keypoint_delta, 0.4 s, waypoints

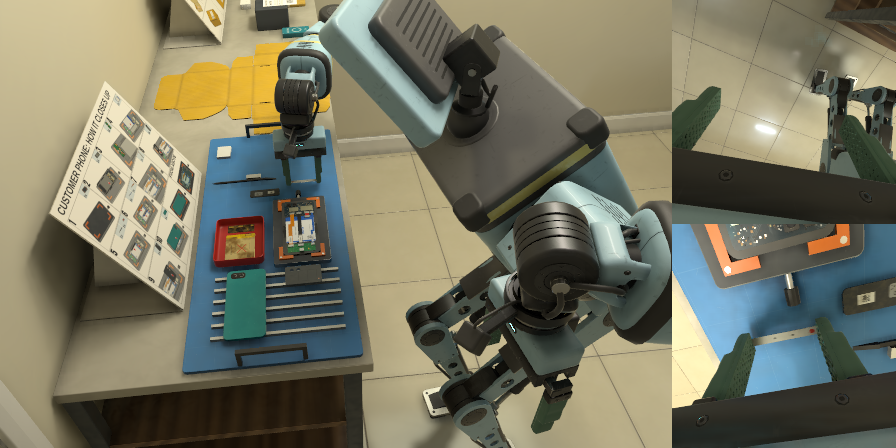R -108 807 1034, 0 100 0, -100 0 -9, 57. L 185 596 374, 0 100 0, -27 0 96, 110. Base. Camera 1662, -3 68 74, 100 4 0

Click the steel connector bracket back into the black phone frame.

R499476455488499500512499502 L500500500 B500500500
